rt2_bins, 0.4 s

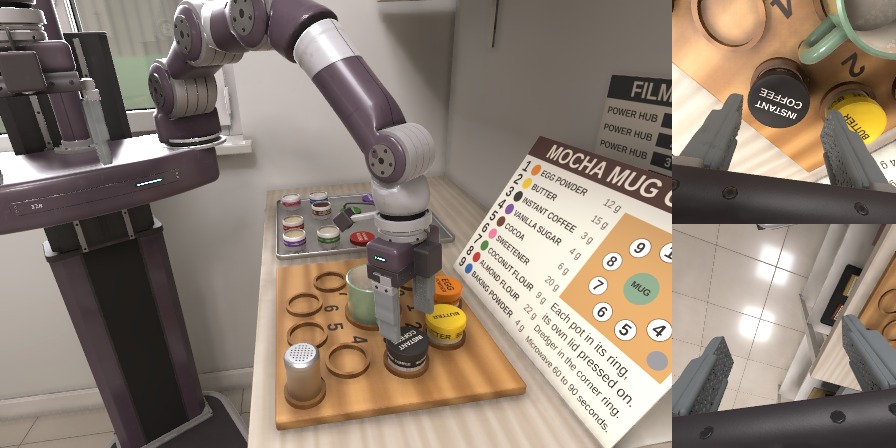R 345 -60 330, 0 0 -100, 0 100 0, 94. L 589 268 93, 8 1 -100, -14 99 0, 68. Base. Camera 893 -67 436, -74 54 -41, 61 79 -5

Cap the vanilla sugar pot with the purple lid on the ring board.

0 128 128 128 128 128 128 0 73 171 143 127 131 116 71 128 128 128
